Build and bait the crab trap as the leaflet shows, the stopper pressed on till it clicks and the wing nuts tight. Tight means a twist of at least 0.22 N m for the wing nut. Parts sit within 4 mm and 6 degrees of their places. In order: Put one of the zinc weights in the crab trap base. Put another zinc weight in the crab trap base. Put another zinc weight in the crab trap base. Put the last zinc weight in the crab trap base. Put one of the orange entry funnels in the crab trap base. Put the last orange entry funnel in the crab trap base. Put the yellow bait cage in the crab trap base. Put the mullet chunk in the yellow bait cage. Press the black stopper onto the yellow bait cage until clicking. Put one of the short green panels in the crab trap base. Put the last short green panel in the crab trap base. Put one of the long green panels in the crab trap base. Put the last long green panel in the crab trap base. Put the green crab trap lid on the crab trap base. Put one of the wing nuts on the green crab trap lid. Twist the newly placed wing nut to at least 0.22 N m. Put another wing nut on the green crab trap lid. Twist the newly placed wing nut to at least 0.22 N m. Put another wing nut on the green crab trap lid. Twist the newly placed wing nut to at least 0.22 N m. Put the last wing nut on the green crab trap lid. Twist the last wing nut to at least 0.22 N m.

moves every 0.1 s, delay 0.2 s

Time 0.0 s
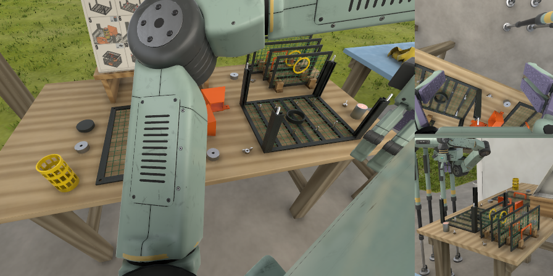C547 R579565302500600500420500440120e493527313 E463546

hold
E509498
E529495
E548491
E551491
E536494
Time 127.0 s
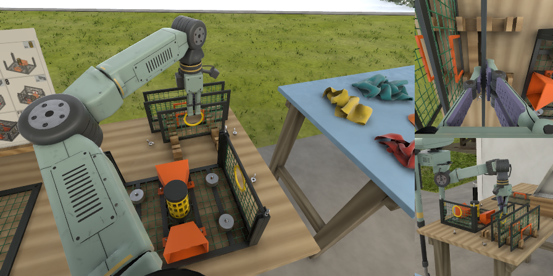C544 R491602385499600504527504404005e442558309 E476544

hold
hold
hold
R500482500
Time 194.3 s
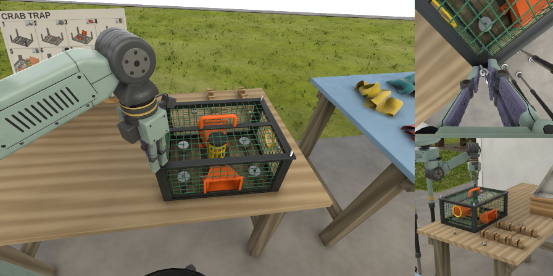C544 R472592320499600500580501441013e412552256 E476544

R500500501500502499526
hold
hold
R501500500500501500500
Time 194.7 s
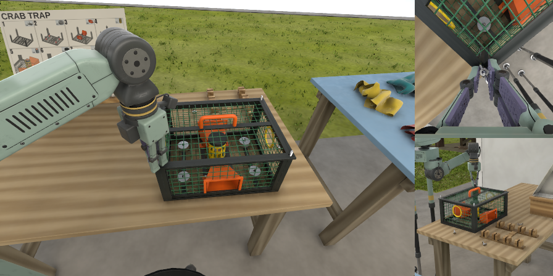C544 R472592320499600501579501438014e412553257 E476544

hold
hold
hold
hold
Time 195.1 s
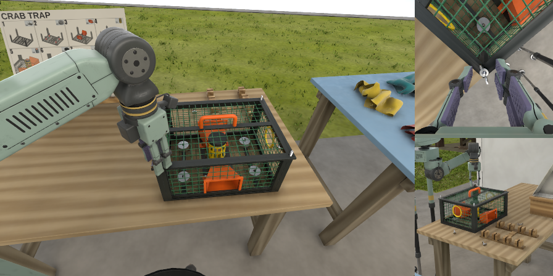C544 R472592320500600501578501437040e412553257 E476544

hold
hold
R499500499
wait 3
R505485502
R512471506500500500503
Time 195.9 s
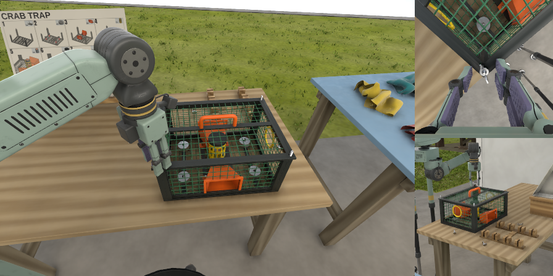C544 R472592320500600501578501437039e411553256 E476544

R529471516
R545481524500499500500
R553488528
R555491529500499500500
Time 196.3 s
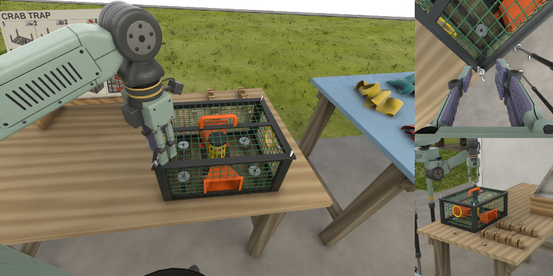C544 R478583324500600501578501437042e415547263 E476544

R555492529e535492554
R556493530501499500500e538499555
R556495530e543496548
R556496530501499500500e545500545
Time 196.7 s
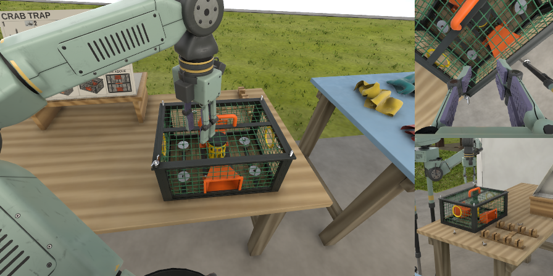C544 R501579336499600500579501438042e430538284 E476544

R556498529501498499500e547507545
R556502530e549506539
R554507530e550503531
R554510529501499500500e552504527
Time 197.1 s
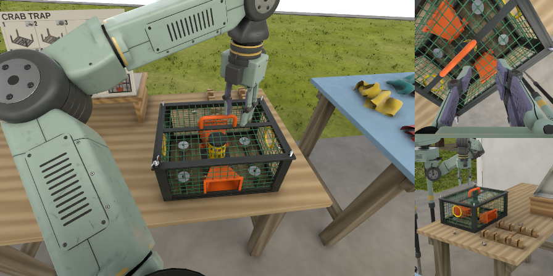C544 R525577348499600500580501440042e449539305 E476544

R553515529
R553520529501499499500
R549526527501499499500
R545532525
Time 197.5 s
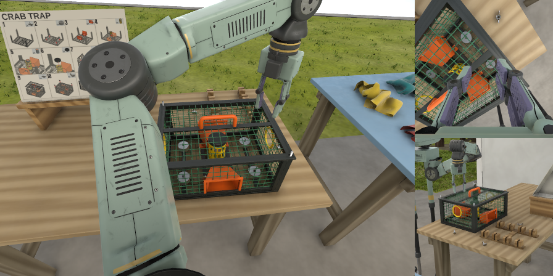C544 R548581361499600500581501441042e472541318 E476544

R534544520
R522554513
R512557508
R507553505
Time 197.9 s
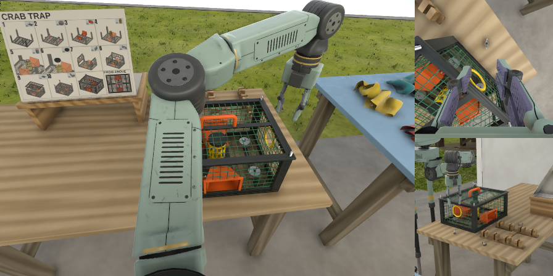C544 R567595371499600499581500442042e491549325 E476544

R502542503
R500531502
R499515501
R500505500
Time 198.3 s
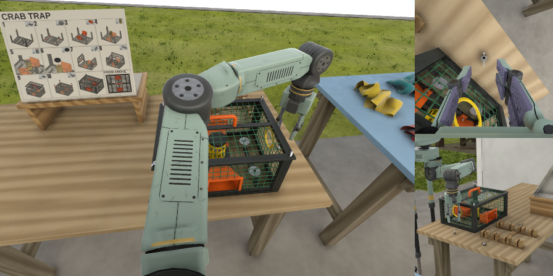C544 R571616373500600500581500442043e493559328 E476544

hold
hold
R500516500500499500500
R500530500500498500500
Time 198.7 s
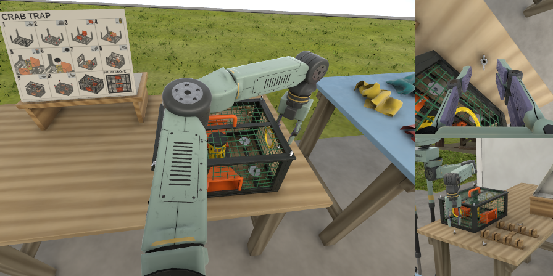C544 R571620374500600501581500442043e493561328 E476544

R500535500
R500526501
R500515500
R500505500
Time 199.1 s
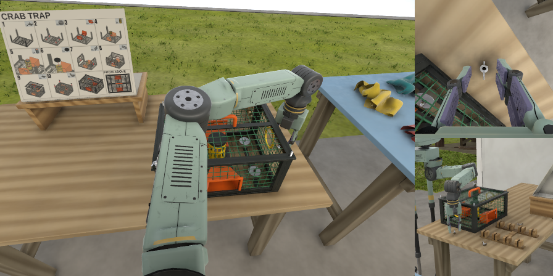C544 R571632373500600500582500443043e492565329 E476544

hold
hold
R500500500500500500460
R500500500500500500460
R500500500500500500460
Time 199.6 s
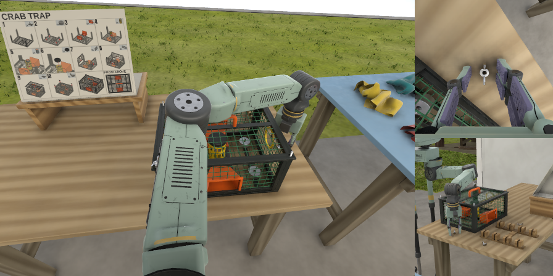C544 R571634374500600501582500443042e492567329 E476544

R500500500500500500462
hold
hold
hold
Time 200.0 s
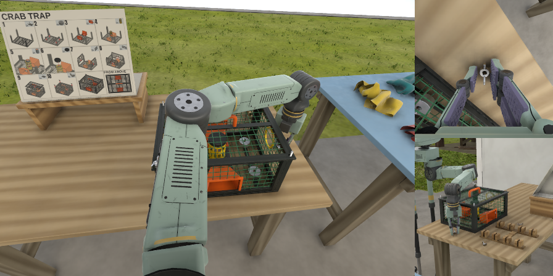C544 R571634374500600501582500443018e492567329 E476544

hold
hold
hold
hold
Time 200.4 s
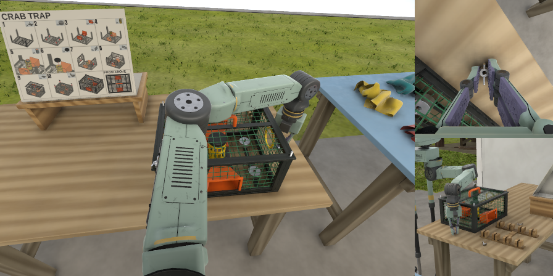C544 R571634374500600501582500443013e492567329 E476544

hold
R500482500
R501464498
R503450489
R505445478
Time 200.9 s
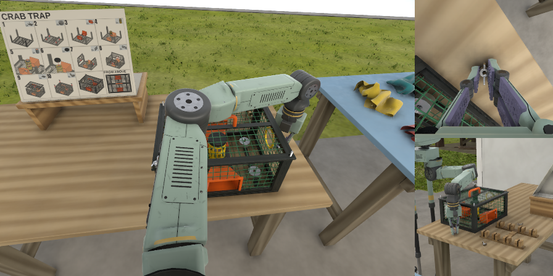C544 R571632374500600501582500443013e492566329 E476544

R506447466
R505453458499500500500
R500458452
R494461450
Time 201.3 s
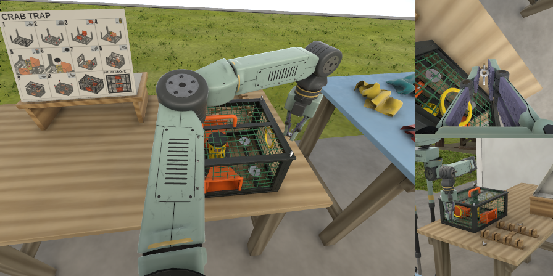C544 R573609365500600501582501443013e491554326 E476544

R486464450
R480465450e475487490
R473468455e473498494
R471474462e473499493
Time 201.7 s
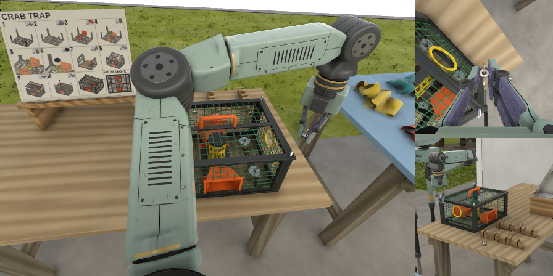C544 R571592344500600501582500443013e483543321 E476544

R475487473e477497492
R484499484
R492503493
hold
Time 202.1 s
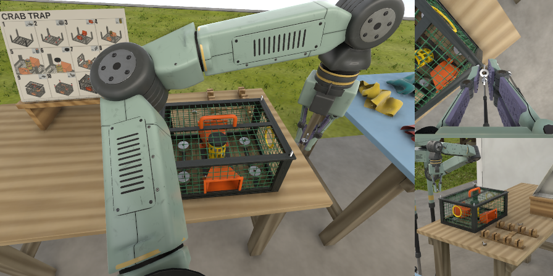C544 R560581328501600501582500443013e472541318 E476544

hold
hold
R498505506
R496510511
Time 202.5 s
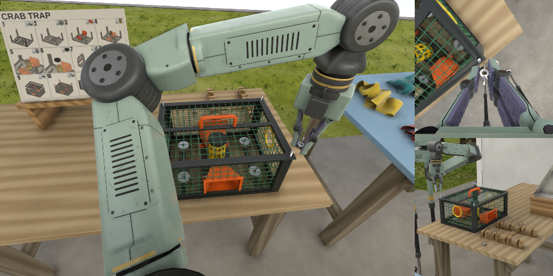C544 R558582326500600500582500443013e470541317 E476544

R496513509
R499513503
R500510500
R500507500500502500500
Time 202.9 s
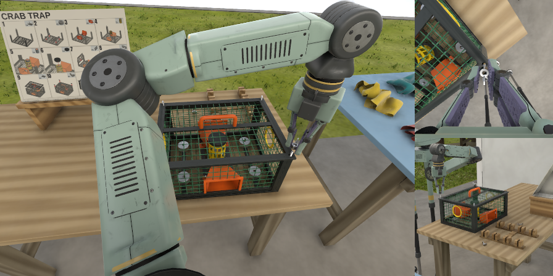C544 R556586329500600500582500443013e469543318 E476544

R500505500500508500500
R500504500500515500500
R500503500500519500500
R500502500500518500500
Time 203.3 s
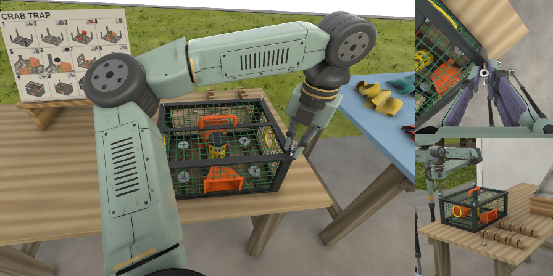C544 R556589329500600500577500437013e468545318 E476544

R500502500500511500500
R500501500500504500500
hold
hold
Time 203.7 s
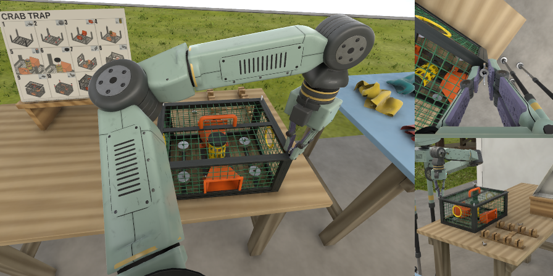C544 R556590329500600500563500422013e468548320 E476544

R500502500
R500505500500500500524
hold
hold
R500500500
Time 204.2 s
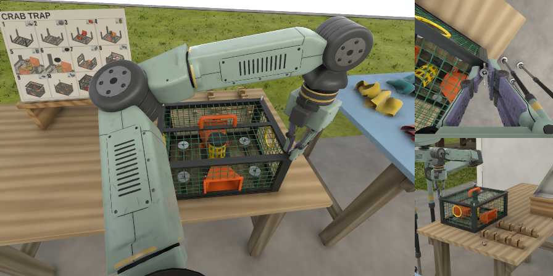C544 R556591329500600500562500422013e468549320 E476544

hold
hold
R503500500
R515500503500497500500
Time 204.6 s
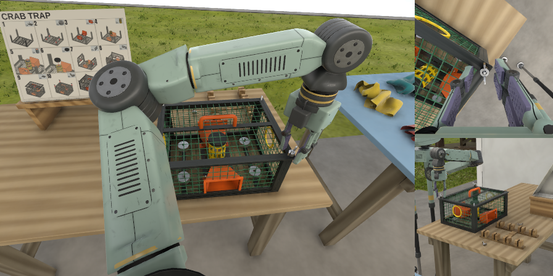C544 R556592329500600500562500422037e468549320 E476544

R527500503500493500500
R528500493500492500500
R519499480500492500500
R503499473500492500500
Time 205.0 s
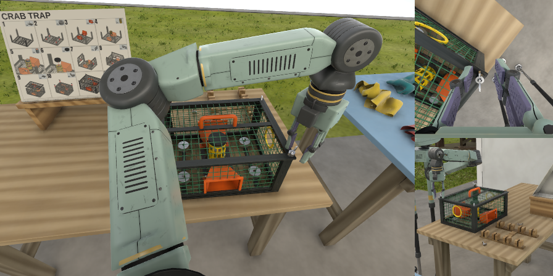C544 R562592330500600500566500425037e474548321 E476544

R488500473500492500500e486497496
R476500485500492499500
R471500498500492499500
R477501516499492500500
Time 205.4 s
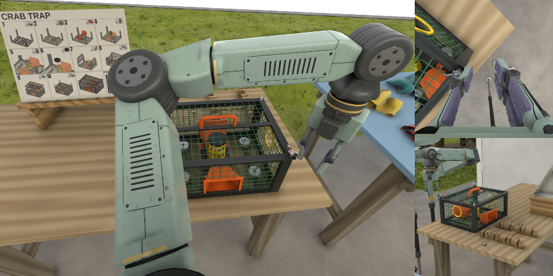C544 R565592320500600500575500433037e476545321 E476544

R488501527499492501500
R504500532500492501500
R519500527500493500500
R528500514501492500500
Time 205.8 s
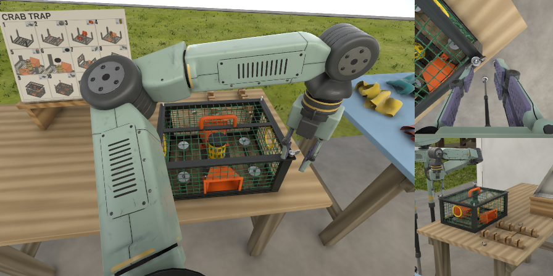C544 R556592325501600500582499443037e467546318 E476544

R530500497501492500500
R521499481501492500500
R508500472500492500500
R491500472500492500500e489501498
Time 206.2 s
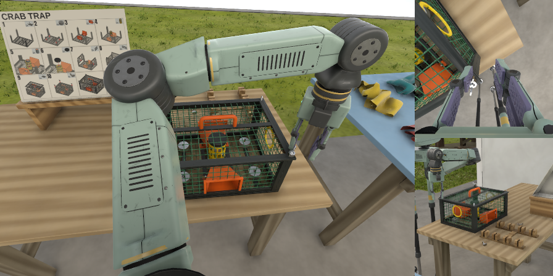C544 R565592331500600500588500453038e477544320 E476544

R478500480500493499500e479515501
R473500497500492500500e476516500
R474500514499492500500e477509496
R485500527499492500500e488505498
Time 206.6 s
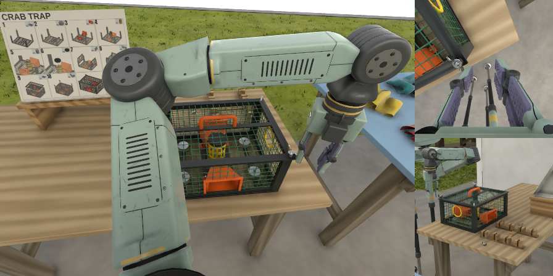C544 R563592320500600501593500463037e474545320 E476544

R500500533500492500500
R516501527500492501500
R526501517500492501500
R529500499501493500500
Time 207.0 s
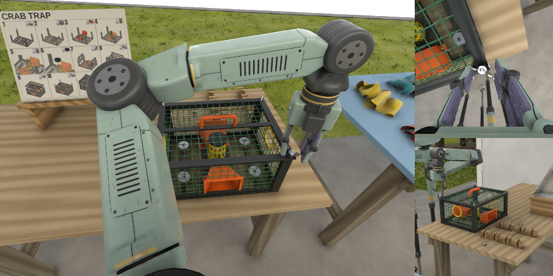C544 R557592330501600500597499475037e469548320 E476544

R524499484501493499500
R510500473501492499500
R495500470500492500500
R481500479500492500500
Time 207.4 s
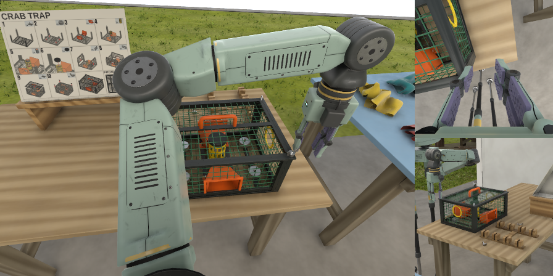C544 R568592331500600500599500486037e479545321 E476544

R472500494500492500500
R473500512499492500500
R480500525499492500500
R496500532500492500500
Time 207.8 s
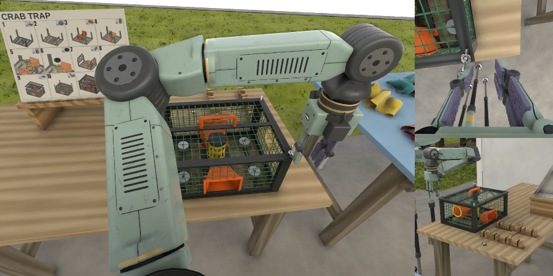C544 R562592323500600501600500498037e472543318 E476544

R511501531500492501500e516503507
R524500518500492501500
R529500503500492500500
R524500486501492499500e519499504
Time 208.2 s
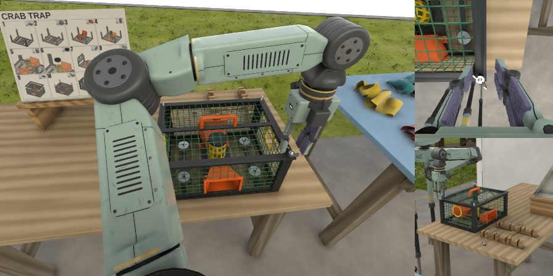C544 R559592334500600500600500510037e471544319 E476544

R514500474501493499500e510507505
R498500471501493500500e495507502
R484500477500492500500
R473500492499492500500
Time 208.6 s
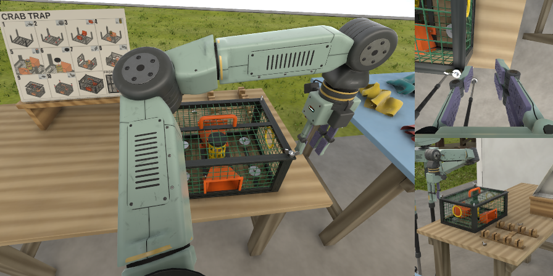C544 R568592330500600500598500521037e479544321 E476544

R471500507499492500500
R480500521499492500500
R492500528500492500500
R498500521
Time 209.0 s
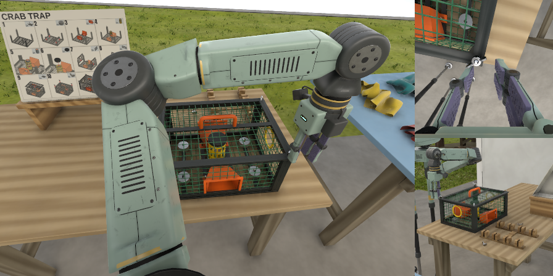C544 R559592326500600500595500532037e470545319 E476544

R500500509
R501500501500500500500
hold
R500500498500500500488
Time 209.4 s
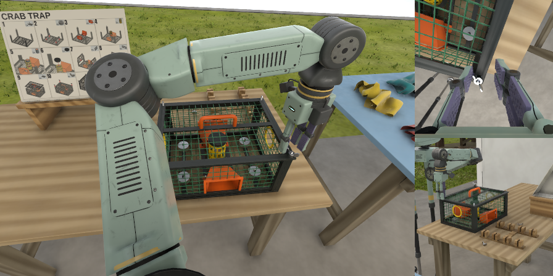C544 R557592334500600500592500539037e469545319 E476544

R499501490
R499501482
R499501485
hold
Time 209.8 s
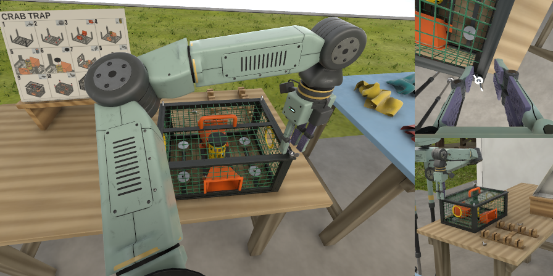C544 R557592332500600500592500539031e468545318 E476544

hold
R500500500500500501474
R500500500
R500500500500500500500
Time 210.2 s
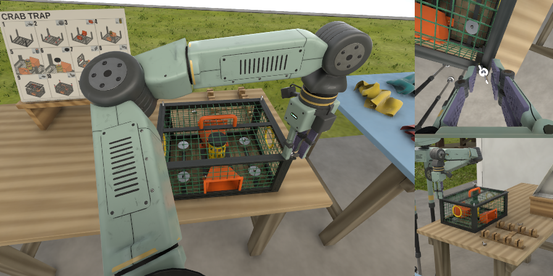C544 R557592329500600500592500539025e468544318 E476544

hold
hold
hold
hold
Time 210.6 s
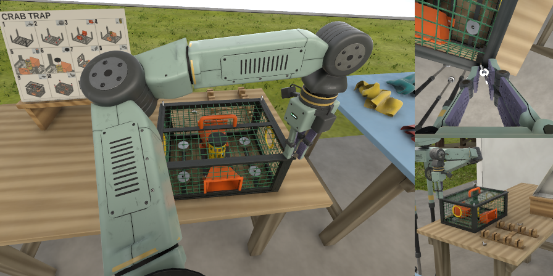C544 R556592329500600500592500539014e468544318 E476544

hold
R501500500500504500500
R501500500500522500500e501512506
R501500500500542500500
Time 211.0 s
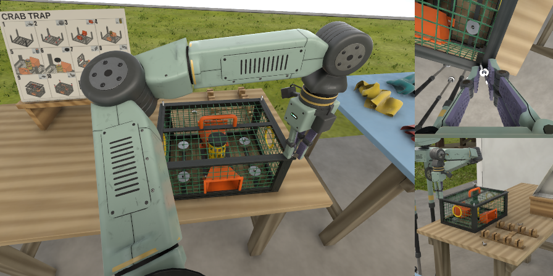C544 R556592329500600500592500539013e468544318 E476544

R501500500500552500500
R501500500500554500500
R501500500500554500500e501506502
R501499500500556500500
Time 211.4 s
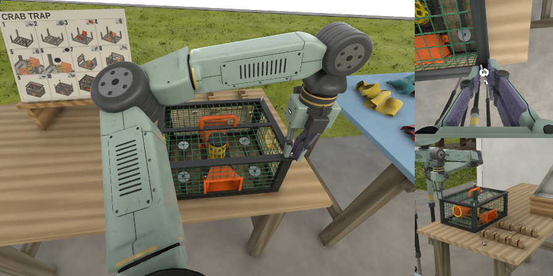C544 R556593329499600500599501489013e469550321 E476544

R501499500499556500500e500500500
R501499500499554500500e500499500
R501499500500554500500e499495498
R501499500500555500500
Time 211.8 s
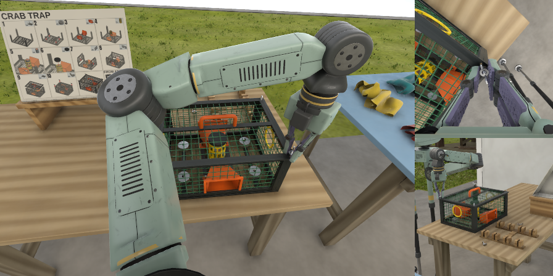C544 R556592329500600500561501420013e469552321 E476544

R501499500500556500500e501502501
R501499500500552500500e501499500
R500499500500533500500
R500499500499513500500
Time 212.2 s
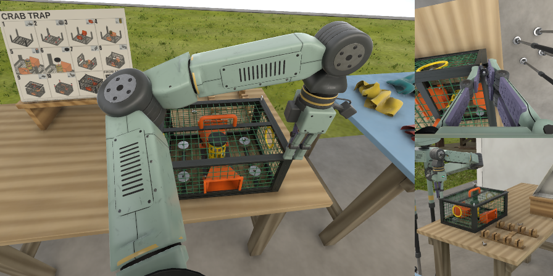C544 R557592329500600501485501401013e469553322 E476544

hold
hold
R500499500500502500526
hold
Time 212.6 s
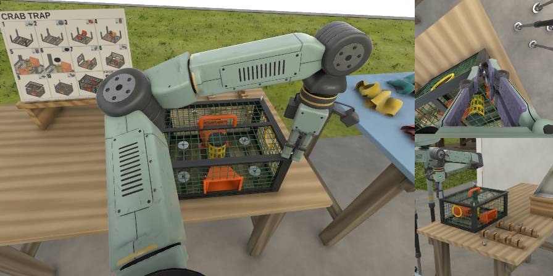C544 R557592329500600501459501409013e469553322 E476544

hold
hold
hold
hold
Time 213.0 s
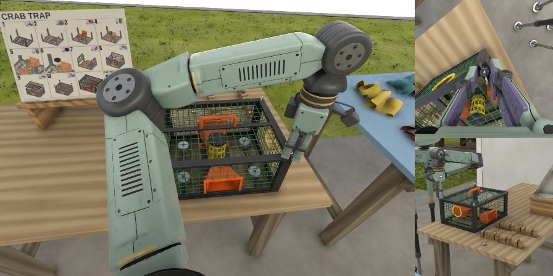C544 R557592329500600501457501410025e469553322 E476544

hold
hold
R500481500
R500463500
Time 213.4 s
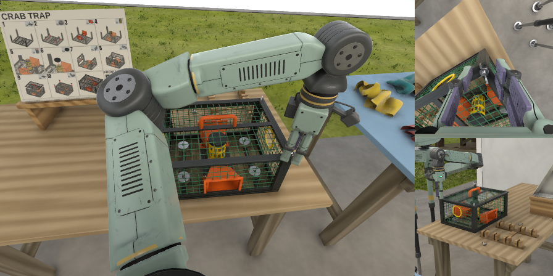C544 R557592329500600501457501410039e469553322 E476544

R501459499
R501468499
R500481500
hold
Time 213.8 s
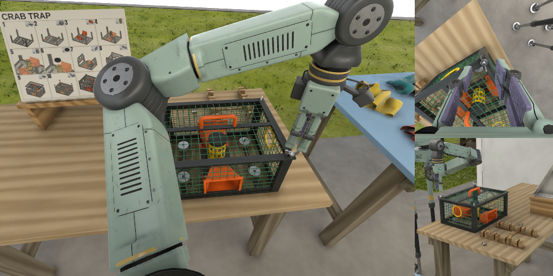C544 R557579329500600501457501410039e471547320 E476544

hold
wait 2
B501500500
B505502497
B513507493
